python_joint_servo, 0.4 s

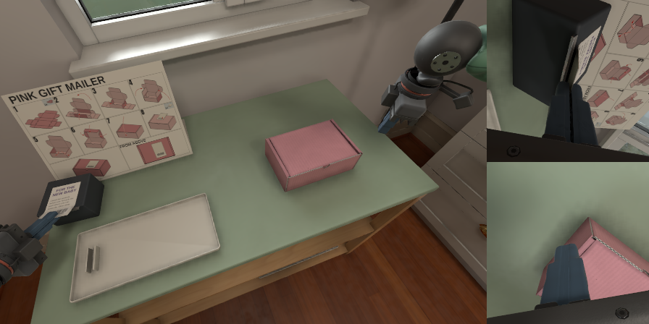R joints 114 49 -108 102 102 -84 -5, 796 -264 162, 8 1 -100, -82 57 -6, 0. L joints 114 87 -122 106 80 -15 -74, 805 607 90, 88 -26 -39, 41 0 91, 0. Torso joints 453. Base. Camera 482 161 579, 59 -9 -80, -23 -97 -6
right.servo_j([1.992, 0.856, -1.886, 1.781, 1.777, -1.459, -0.084])
right.gripper.move(0.000)
left.servo_j([1.989, 1.516, -2.129, 1.846, 1.396, -0.257, -1.288])
left.gripper.move(0.000)
torso.move(0.453)
base.move(0.000, 0.000, 0.000)

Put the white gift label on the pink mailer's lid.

left.servo_j([2.028, 1.519, -2.039, 1.885, 1.389, -0.386, -1.239])
